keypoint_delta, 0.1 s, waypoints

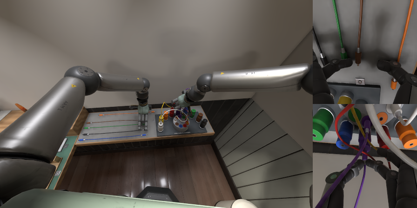R 162 528 498, -10 86 50, -96 4 -27, 1, tips 0 -10 144, 23 32 146, 0 9 146, -23 41 147. L -87 654 471, 0 99 -11, 5 11 99, 44, tips 0 32 129, 23 -101 131, 0 -30 130, -23 -103 129. Base. Camera 1514, 0 72 69, 100 0 0

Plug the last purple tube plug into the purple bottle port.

R504501499491499500499498502t500505498i500500500m500491497r500500500 L500490499499499498500500507t500500500i500498498m500500500r500500500 B500501500
